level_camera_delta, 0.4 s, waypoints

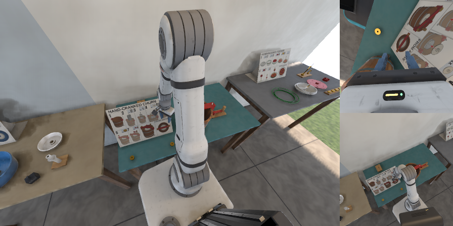R -29 622 461, 0 100 -1, -83 0 56, 51. Base. Camera 1564, 0 77 64, 100 0 0

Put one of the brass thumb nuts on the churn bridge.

R500500500500500500500 B468500500
